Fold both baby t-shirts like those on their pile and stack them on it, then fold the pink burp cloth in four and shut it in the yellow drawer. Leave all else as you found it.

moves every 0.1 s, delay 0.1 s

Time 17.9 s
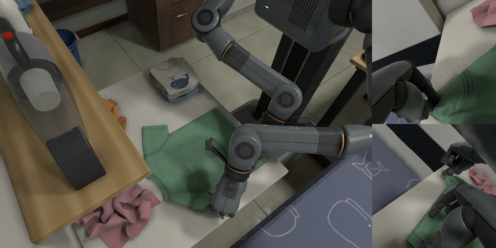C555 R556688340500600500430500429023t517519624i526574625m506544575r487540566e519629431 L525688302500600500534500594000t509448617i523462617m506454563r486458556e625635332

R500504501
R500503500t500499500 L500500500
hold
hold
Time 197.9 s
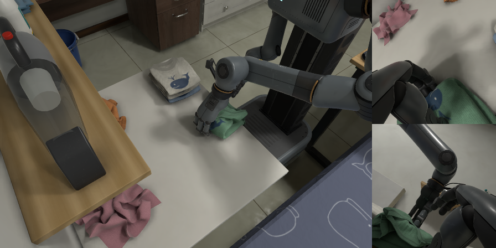C555 R547684408448547428472412462076t517501624i528592625m506594625r483594621e612652528 L522686378519597518570474566050t517486624i527420625m506419625r484419621e605608337

R502515488498504501500t500505500i500497500m500497500
R500514490499503501500t500500499i500501500m500499500
R499513492499502501500
R498511494499502501500
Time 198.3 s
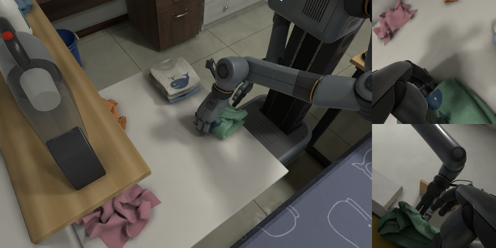C555 R548691403443543430473410466070t517504624i528590625m506592625r483593621e611656520 L522686378519597518570474566050t517486624i527420625m506419625r484419621e605608337

R498508496500502500500
R499504498
hold
hold
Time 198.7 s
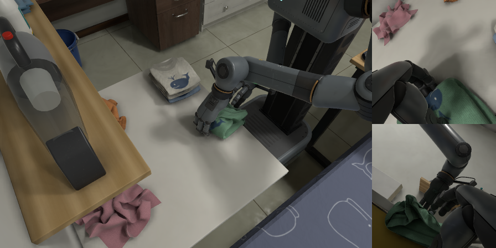C555 R547694401441542431472409468075t517501623i528592625m506592625r483593621e610657517 L522686378519597518570474566050t517486624i527420625m506419625r484419621e605608337

hold
R498502498497501502500t500499500m500501500 Li500501500
R496503495495502504500
R495503494495502505500
R495502495495502505500
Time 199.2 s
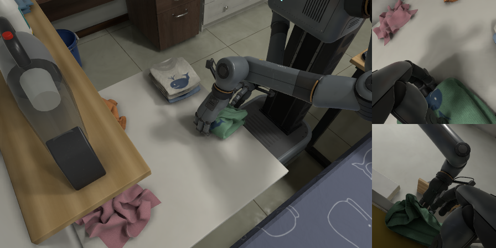C555 R546695400439538431475408472075t516501623i528592625m506593625r483593621e607659515 L522686378519597518570474566050t517486624i527420625m506419625r484419621e605608337

R495502495496501504500 Li500499500
R494501494497500503500
R493501493497500503500
R492500492497500503500
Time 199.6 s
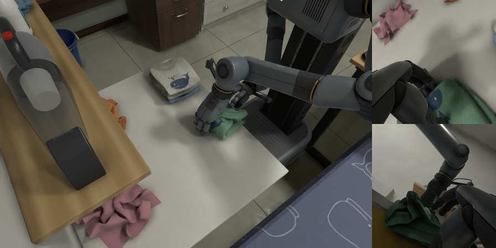C555 R544695398436531430480405477075t517501623i528592625m506593625r483593621e602662511 L522686378519597518570474566050t517486624i527420625m506419625r484419621e605608337

R493500493497500502500
R494500495498500502500t500501500m500499500
R497500497
R498498499t500503500i500498500m500498500r500497500
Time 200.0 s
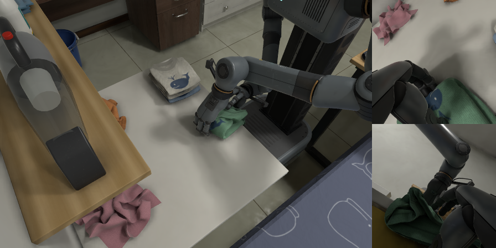C555 R541695394435524428484403482076t516500623i528592625m506593625r483593621e598664508 L522686378519597518570474566050t517486624i527420625m506419625r484419621e605608337

R499497499t500507501i500497500m500499500
R499497500t501509501i500496500m500499500r500496500
R500496501t501511501i500496501m500498500
R501496502t500509501m500499500r500495500
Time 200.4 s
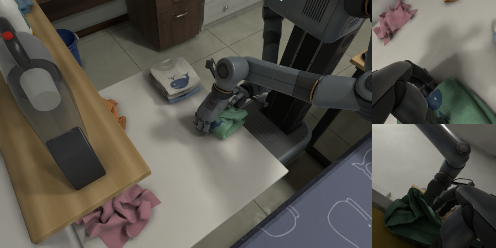C555 R541694394435525429483403481073t517501623i527590625m506591625r484590621e599664508 L522686378519597518570474566050t517486624i527420625m506419625r484419621e605608337

R502496503t500508500i500498500m500498500
R504497504t500505500m500499500
R505498505t500504500i500498500m500498500r500498500
R505498505t500503500i500497500m500497500r500496500
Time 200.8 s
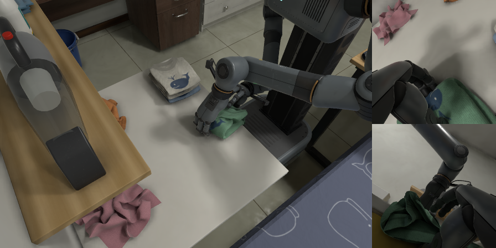C555 R542693396435524428484403482062t517510624i527586625m506589625r484585621e600664510 L522686378519597518570474566050t517486624i527420625m506419625r484419621e605608337

R504497504t499500500i500499500m500498500r500498500
R503497503t500501500i500496500m500495500r500497500
R503498503m500495500
R502497502t500503500i500496500m500495500r500496500
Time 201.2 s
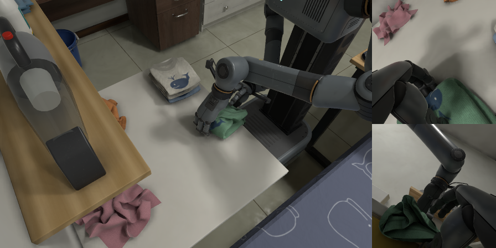C555 R544692397434524428484403482057t517512624i527584625m506586625r484582621e601663512 L522686378519597518570474566050t517486624i527420625m506419625r484419621e605608337

R502497502500500499500t500503500i500496500m500495500
R502497502501500499500t500501500i500499500m500499500r500496500
R501497501t500505499i500497499m500498499r500496500
Rt500504500i500496500m500495500
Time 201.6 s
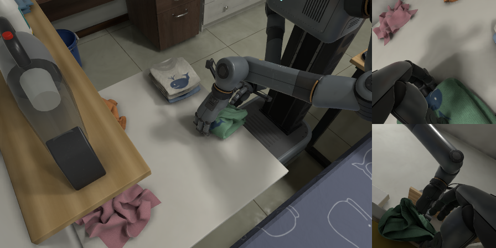C555 R545691398435525429483403481049t517514624i526579625m506580625r485578621e602662513 L522686378519597518570474566050t517486624i527420625m506419625r484419621e605608337

R499499499501500499500t500502500i500498500m500499500r500496500
R497498497t500504500i500496500m500498500r500496500
R496498495501500499500t500502500i500498500m500497500r500499500
R495498494501500499500t500503500i500498500m500498500r500498500
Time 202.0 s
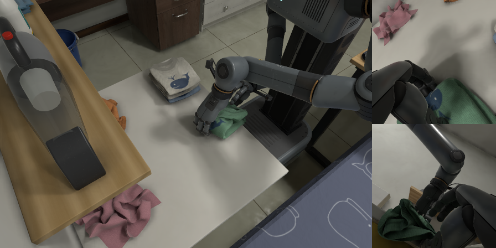C555 R545690398435527429482404480043t517518624i526576625m506578624r485574621e603662513 L522686378519597518570474566050t517486624i527420625m506419625r484419621e605608337

R495499495t500501500i500499500m500499500r500501500
R495499495501500499500t500501500i500499500r500498500
Rt500505499i500496499m500498500r500496500
R497500497501500499500
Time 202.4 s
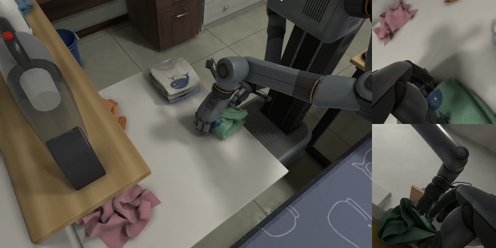C555 R543690396435528429481404479038t517520624i526574625m506576624r485573621e604662511 L522686378519597518570474566050t517486624i527420625m506419625r484419621e605608337

Rt501507499
R497499498500500500500t501505500i500499500
R497499498500500500500t501506500m500499500
R497500498t501505500r500499500
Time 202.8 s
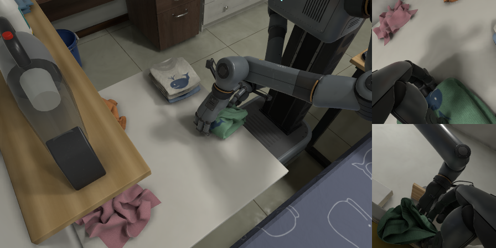C555 R543690396436531430479405477035t516521623i526570624m506574624r485569621e605661511 L522686378519597518570474566050t517486624i527420625m506419625r484419621e605608337

R497500499500500500500t501507499i500498500m500498500
Rt501506499r500498500
R497501498500501500500t501507499i500498500
R498501499501501500500t500506499m500499500
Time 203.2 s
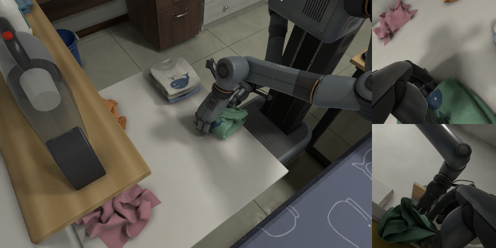C555 R543690396436532430478405476032t517522623i525568624m506572624r486567621e605661512 L522686378519597518570474566050t517486624i527420625m506419625r484419621e605608337

Rt500506499i500499500r500499500
R498501499500500500500t500506499i500499500m500499500
Ri500499500m500499500r500499500
R498501500500500500500i500499500m500499500
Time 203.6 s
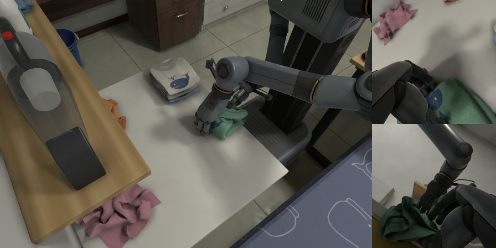C555 R543691396436534431477406475028t517525623i525567624m506571624r486566621e606661511 L522686378519597518570474566050t517486624i527420625m506419625r484419621e605608337

Rt500505499i500499500m500499500r500499500
Ri500499500m500499500
Rt500505499i500499500r500499500
Rm500499500
Ri500499500
Rr500499500
Rm500499500
hold
Rt500505500i500499500
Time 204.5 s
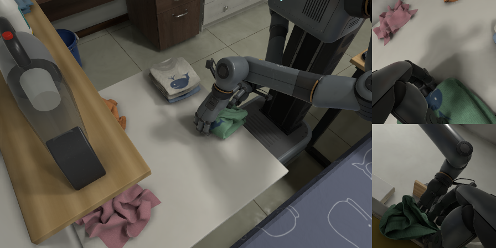C555 R543691396436534431477406475023t517527623i525565624m506568624r486564621e606661511 L522686378519597518570474566050t517486624i527420625m506419625r484419621e605608337

hold
Rt500506499r500499500
Ri500499500m500499500
Rt500506499r500499500
R499499499i500499500m500499500
R500498500t500506499m500499500r500499500
R502498501t500506499i500499500m500499500
Ri500499500m500499500r500498500
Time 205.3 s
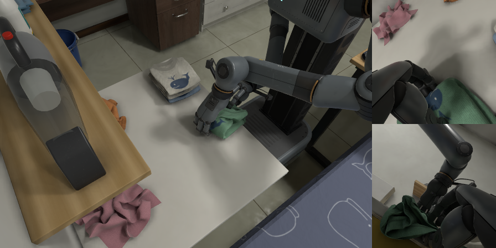C555 R543691396436534431477406475019t517530623i525563624m506567624r486562621e606660511 L522686378519597518570474566050t517486624i527420625m506419625r484419621e605608337

R501500501m500499500
Rt500499500
hold
hold
hold
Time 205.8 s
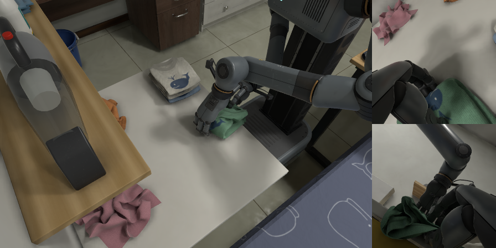C555 R543691397436534431477406475015t517532622i525562624m506566624r486560620e607660512 L522686378519597518570474566050t517486624i527420625m506419625r484419621e605608337

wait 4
Li500501500
hold
hold
Rt500504500i500498500m500499500
Rt500507498i500496499m500498499 Li500499500
Rt500507498r500499500
Rt500505499i500497500m500497500r500498500
Ri500498500m500498500
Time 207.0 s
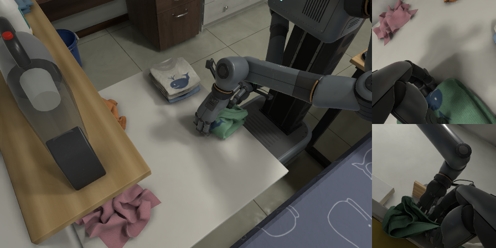C555 R543691397436534431477406475007t517538621i525559623m506564623r486560620e607660512 L522686378519597518570474566050t517486624i527420625m506419625r484419621e605608337

hold
Rt500502500i500498500m500498500r500498500
Rt500503499
Ri500498499m500498500
Rt500503499i500497499m500498500r500498500
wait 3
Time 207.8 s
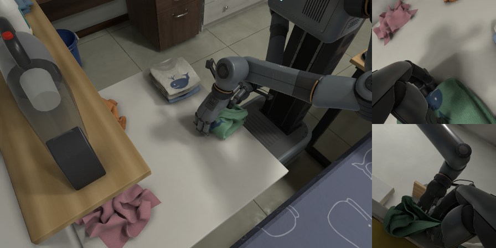C555 R543691397436534431477406475001t517541621i524557623m506560624r487556621e607660512 L522686378519597518570474566050t517486624i527420625m506419625r484419621e605608337

R500499500t501503499i500497499 L500496499t500501500
L499492499499500501500t500502500i500498501m500499500r500499500
R500499500 L498489498499501501500i500499500
R500499500 L498489498499501501500t500502500i500499500m500498500r500498500
R499498500 L498489497499502501500
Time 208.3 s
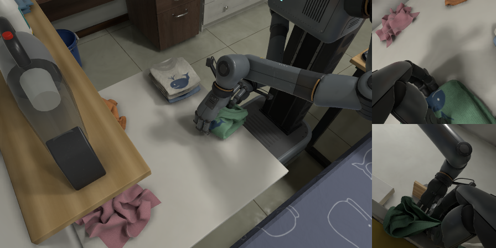C555 R543690397436534431477406475001t517541621i524557624m506559624r487556621e607660512 L521683377518597517571475566052t517488624i527419625m506419625r484419621e605607337

R499497500 L499489497499502501500i500498500
R499496499 L498488496498502501500t500501500i500499500m500499500
R499496499 L498487495498503502500t500501500i500499500m500499500r500499500
R499495499500499499500 L498486494498504503500t500501500
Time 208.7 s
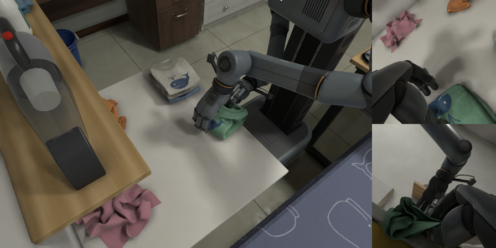C555 R543689396436534431477406475001t517541621i524557624m506559624r487556621e607660512 L521678376517598515573478565055t517489624i527417625m506417625r484417621e606605336

R498493499501499499500 L500486491498505503500t500501500i500499500m500499500r500499500
R497489498503499498500 L502485486497507504500r500499500
R496486497504499497500 L503484482497510505500t500501500i500499500m500499500r500499500
R494483496504498496500 L506483478497512505500i500499500
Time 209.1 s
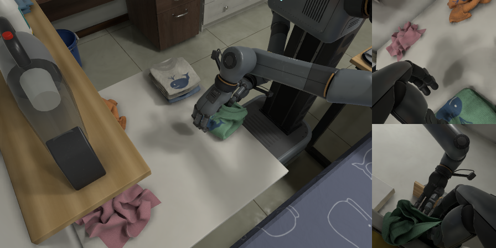C555 R542686396438537431476407473001t517541621i524557624m506559624r487556621e609659512 L520672371513599510579484559056t516490624i527417625m506416625r484416621e611601334

R494482497505497496500e508496501 L507484476497512505500e528484492
R496488498503498497500e497500507 L505490484498508504500
R499495499e486505511
Re479507513
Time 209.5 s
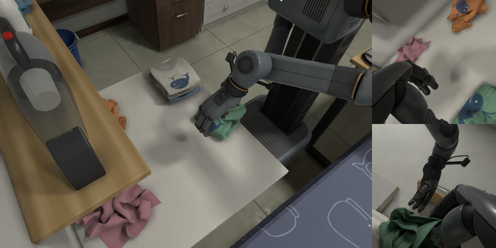C555 R540680394441544432472410467001t517541621i524557624m506559624r487556621e612658513 L522666363507600504588492547058t516490624i527416625m506416625r484416621e621596331

Re477507514
Re474507514
Re471507514
R501500500e468506513
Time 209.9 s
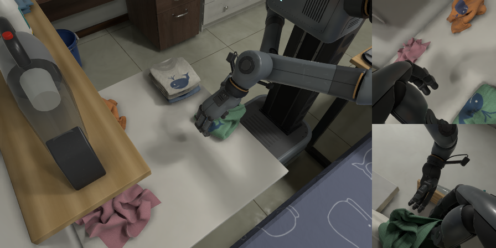C555 R540680394442544432472410467001t517541621i524557624m506559624r487555621e602661518 L522666363507600504588492546058t516490624i527416625m506416625r484416621e621596331

Re464506512
Rt501505499i500496499m500499500e459505511
Re456503508
R501500499t500504499r500499500e453501505
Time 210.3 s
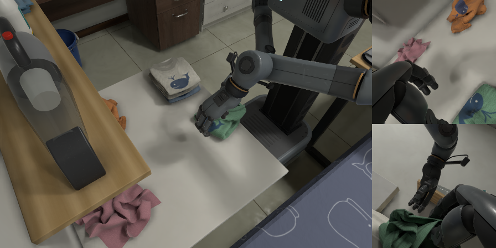C555 R540680394442544432472410467001t517541621i524557624m506559624r487555621e586663523 L522666363507600504588492546058t516490624i527416625m506416625r484416621e621596331

R501500499501499499500t501506498i500495498m500498499e451500502
Rt501509497i499493498e450498499
Rt501511496i499492497m500497499e450495495
R501500500t501504499i500495499m500499500r500499500e451492491
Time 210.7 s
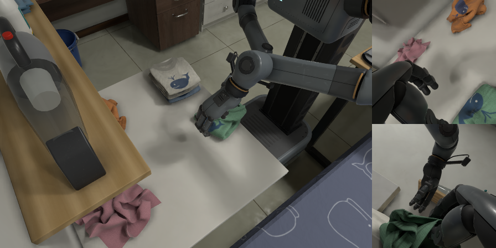C555 R540680394442544432471410466000t517541621i524557624m506558623r487555621e565663524 L522666363507600504588492546058t516490624i527416625m506416625r484416621e621596331

Rt501504499e453490487
Rt501505498e455489484
R500501500t501509497i499493497m500498499r500499500e456487481
Rt501507498i500494498e458485477
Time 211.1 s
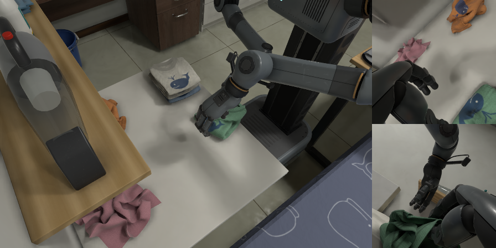C555 R540680394442544431471410466000t517541622i524556624m506558624r487554621e545659519 L522666363507600504588492546058t516490624i527416625m506416625r484416621e621596331

Rt501506498e461484475
Rt501508497i499493497e464483472
R501500500t501507498i499494498m500498500e467481470
Rt501509497i499493498e471479468 L500499499t500501500m500499500r500499500
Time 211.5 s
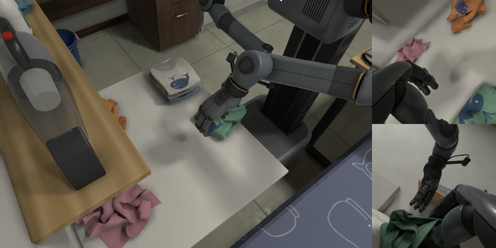C555 R540680394442544431471410466000t517541622i524557624m506558623r487553621e528652509 L522666363507600504588492546058t516490624i527416625m506416625r484416621e621596331

R498493498503499498500t502511496i499491497m500497499e476479478 L503495490499504502500
R494484495506497496500t502514494i499489496m500496498r500499500e480479494 L507490478498510504500
R492478494507496495500t502515494i499489496m500495498e482479503 L510487472498513505500
R492477494507495495500t501508497i499493497m500498499e483478505 L510487471499512505500
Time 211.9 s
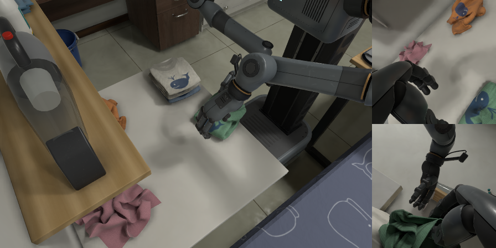C555 R539677393445548432470412462000t517542622i524556625m506557624r487553621e517643500 L524664358504600502591495540059t516491624i527416625m506415625r484415621e626594330

R491478494507494495500t501505498i500494498m500499500e483476505 L509490472499510503500
R489480494506493495500e483473506 L509494474500509501500
R488481495506492495500e483469507 L510496474500508500500
R487482495507490495500 L511496473500507500500
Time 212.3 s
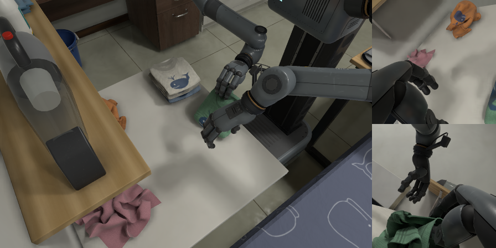C555 R535668391454559433467419451000t516541622i524556624m506557624r487552621e509633502 L528659346500600500597500525059t516491624i527416625m506415625r484415621e637588330

R485482496508488496500 L511496472500507500500
R483482497508486497500t501507498e485449511 L510496473500506501500
R483482498507485497500t502509497i499493497m500497499e488446512 L509497477500505500500
R483482498507485497500t502511496i499491497 L509498480500504500500
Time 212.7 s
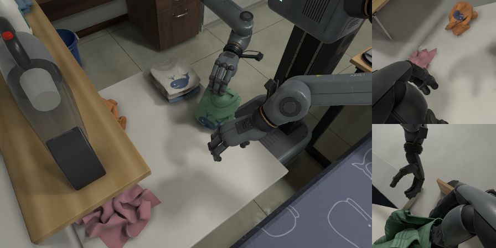C555 R530662389467568434471426439000t516541622i524556624m506557624r487552620e502614506 L532658335500600500599500515059t516491624i527416625m506415625r484415621e644584331

R485483499507485497500t502514495i499490496m500496498e496444505 L506499486500503500500
R487484501507486498500t503516494i499489496m500496498e498438496 L503499492
R486484503506487499500t503518492i499487495m500495498e503443498
R484483506506486499500t503518492r500499500e508454508 L501500499
